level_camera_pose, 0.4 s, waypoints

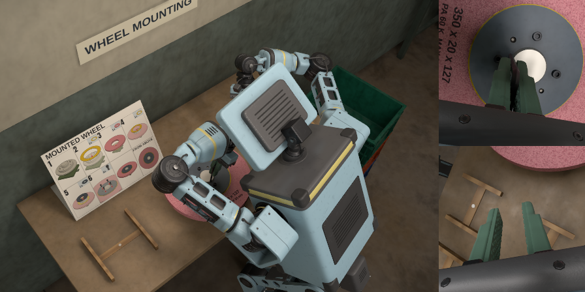R 197 1530 1253, 4 84 -54, -97 16 17, 24. L 79 1565 1008, -25 94 -24, -69 0 72, 6. Base. Camera 1733, 5 81 58, 100 -6 0
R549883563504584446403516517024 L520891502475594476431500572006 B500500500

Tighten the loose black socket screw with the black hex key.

L523892500480593470417500555000
